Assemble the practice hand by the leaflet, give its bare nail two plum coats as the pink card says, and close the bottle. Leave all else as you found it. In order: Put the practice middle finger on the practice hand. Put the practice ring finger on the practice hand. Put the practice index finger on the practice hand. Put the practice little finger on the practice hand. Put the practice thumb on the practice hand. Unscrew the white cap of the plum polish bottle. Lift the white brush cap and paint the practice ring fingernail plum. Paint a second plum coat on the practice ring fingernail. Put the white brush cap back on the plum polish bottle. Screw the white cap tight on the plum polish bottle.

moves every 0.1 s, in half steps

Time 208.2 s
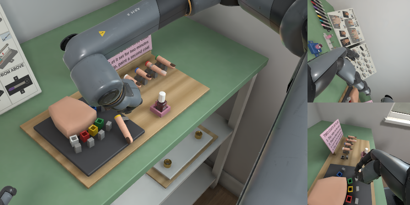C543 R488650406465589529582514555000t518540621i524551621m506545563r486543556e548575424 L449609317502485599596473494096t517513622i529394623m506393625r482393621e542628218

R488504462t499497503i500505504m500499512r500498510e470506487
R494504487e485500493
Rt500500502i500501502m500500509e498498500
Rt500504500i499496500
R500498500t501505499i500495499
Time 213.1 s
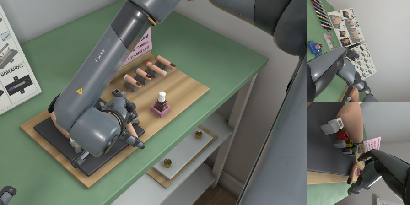C543 R501664402559575530465491593063t517492623i528600625m506544575r487541566e523566410 L449609317502485599596473494096t517513622i529394623m506393625r482393621e542628218

R500518500
R500516500
R500508500
R500502500
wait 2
Rt500507500i499494500
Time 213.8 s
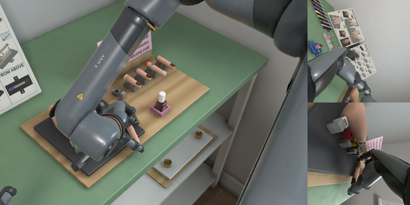C543 R501667402558575530465490593063t517493623i528600625m506544575r487541566e522568409 L449609317502485599596473494096t517513622i529394623m506393625r482393621e542628218

hold
Rt500506500
Rt500506500i500494500
Rt500507500i499494500
Rt500503500i500498500
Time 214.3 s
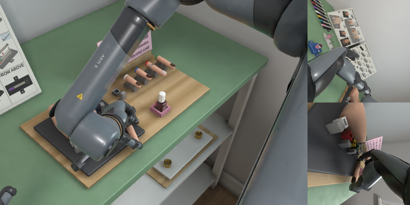C543 R501667402558576530465490593051t517502623i528594624m506544575r487541566e522568409 L449609317502485599596473494096t517513622i529394623m506393625r482393621e542628218

R500502500498500500500t500506501i499494501m500500499
Rt500511501i499488501m500500497r500500497
Rt501515501i499484501
Rm500500497r500500497
Rm500500497r500500497
Rt502513500m500500497r500500497
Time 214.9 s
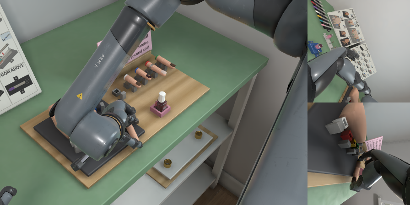C543 R501667402558576530465490593049t516503624i528594625m506544571r487541563e522568409 L449609317502485599596473494096t517513622i529394623m506393625r482393621e542628218

Rm500500497r500500497
hold
Rm500500497r500501497
hold
Rm500500497r500501498
hold
R502496500m500501498r500501499
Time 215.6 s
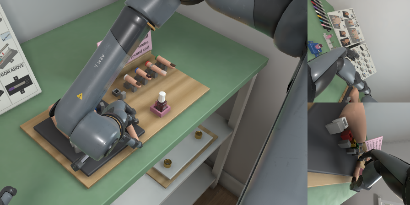C543 R501667402558576530465490593049t516503624i528594625m506544565r487542557e522568409 L449609317502485599596473494096t517513622i529394623m506393625r482393621e542628218

R502486500
R500476500
R500470500
R500468500
R500466500
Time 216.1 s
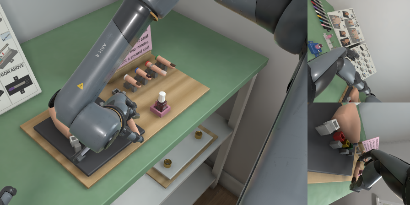C543 R501661402558576529465491593050t516503624i528593625m506545564r486543557e524563410 L449609317502485599596473494096t517513622i529394623m506393625r482393621e542628218

R502470500
R500472500
R500480500
hold
hold
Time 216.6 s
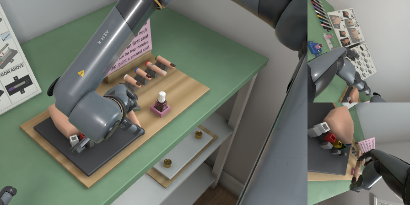C543 R501655402558576529465491593050t516503624i528593625m506545564r486543557e526559412 L449609317502485599596473494096t517513622i529394623m506393625r482393621e542628218

hold
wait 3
Rt503514500
hold
hold
R499490504499506506500
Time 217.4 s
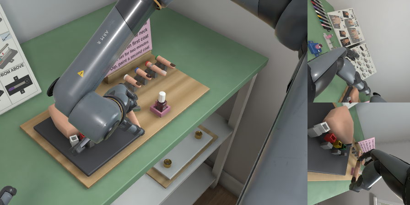C543 R501655402558576529466491593050t517503624i528593625m506545564r486543557e526559411 L449609317502485599596473494096t517513622i529394623m506393625r482393621e542628218

R499484508496512513500
R498484514495516519500
R495488519494520523500
R492492521494522525500
R492494523496522526500
